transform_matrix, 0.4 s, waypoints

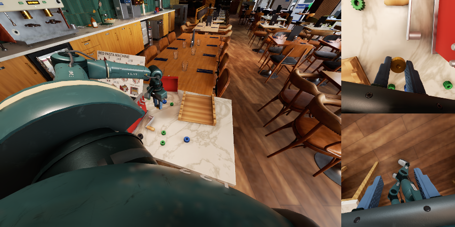R 256 -425 253, -3 0 -100, -82 -57 3, 59. L 366 492 100, 0 0 -100, -17 99 0, 26. Base. Head 48 46. Camera 83 60 565, 46 52 -72, 75 -66 0
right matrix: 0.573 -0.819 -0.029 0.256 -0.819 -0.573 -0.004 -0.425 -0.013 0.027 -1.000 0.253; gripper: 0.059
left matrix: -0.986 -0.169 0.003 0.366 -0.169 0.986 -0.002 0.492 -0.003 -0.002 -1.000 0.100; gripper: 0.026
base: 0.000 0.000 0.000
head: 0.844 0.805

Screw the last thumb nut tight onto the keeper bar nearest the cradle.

right matrix: 0.573 -0.819 -0.029 0.256 -0.819 -0.573 -0.004 -0.425 -0.013 0.026 -1.000 0.253
left matrix: -0.612 -0.791 -0.001 0.329 -0.791 0.612 -0.001 0.473 0.002 0.000 -1.000 0.146; gripper: 0.000
head: 0.842 0.805
